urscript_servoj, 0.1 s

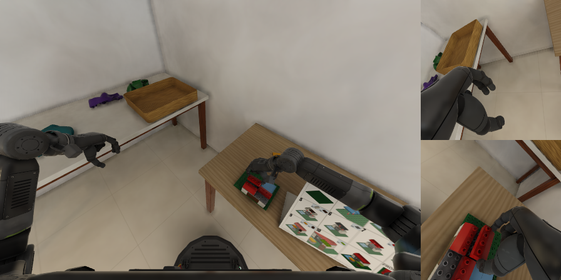R joints 32 54 -54 107 59 -57 -2, 397 -217 108, -11 -10 -99, 69 71 -15, 39, tips 15 10 124, 14 83 125, 6 45 63, -10 43 55, -22 41 50. L joints 8 46 21 126 59 -98 2, 372 370 312, 1 0 -100, -97 26 -1, 50, tips 15 -14 125, 24 -79 125, 6 -79 125, -10 -40 66, -22 -39 59. Torso joints 376. Base. Head 0 47. Camera 71 0 728, 68 0 -73, 0 -100 0
servoj([0.5656, 0.9488, -0.9394, 1.8746, 1.0285, -0.9935, -0.0431]) # right
rq_move(152) # right
set_thumb([0.015, 0.010, 0.124]) # right
set_index([0.014, 0.083, 0.125]) # right
set_middle([0.006, 0.045, 0.063]) # right
set_ring([-0.010, 0.043, 0.055]) # right
set_little([-0.022, 0.041, 0.050]) # right
servoj([0.1387, 0.8008, 0.3618, 2.1918, 1.0368, -1.7079, 0.0396]) # left
rq_move(123) # left
set_thumb([0.015, -0.014, 0.125]) # left
set_index([0.024, -0.079, 0.125]) # left
set_middle([0.006, -0.079, 0.125]) # left
set_ring([-0.010, -0.040, 0.066]) # left
set_little([-0.022, -0.039, 0.059]) # left
set_torso([0.376])
set_base([0.000, 0.000, 0.0000])
set_head([0.0002, 0.8197])

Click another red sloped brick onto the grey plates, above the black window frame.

servoj([0.5682, 0.9452, -0.9343, 1.8136, 1.1499, -0.9607, -0.1558]) # right
rq_move(191) # right
set_thumb([0.015, 0.030, 0.122]) # right
set_index([0.016, 0.063, 0.123]) # right
set_ring([-0.010, -0.041, 0.066]) # left
set_little([-0.021, -0.040, 0.059]) # left
set_base([0.000, 0.000, -0.0001])
